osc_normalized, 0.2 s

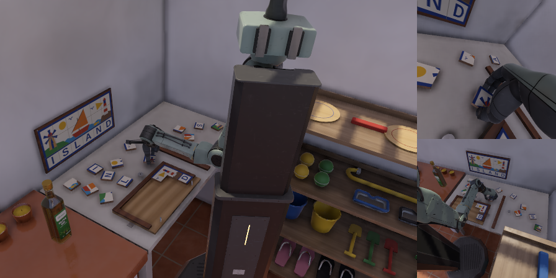R 381 421 38, 0 0 -100, 100 1 0, 51, tips 20 21 148, 30 91 150, 8 91 150, -13 49 71. Base. Camera -949 225 1145, 81 -6 -59, -1 -100 8

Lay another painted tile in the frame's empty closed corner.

[-0.098, 0.003, 0.140, 0.001, -0.001, 0.079, 0.37, 0.000, 0.000, 0.000, 0.000, 0.000, 0.000, 0.000, 0.000, 0.000, 0.000, 0.000, 0.000, 0.000, 0.000, 0.000]
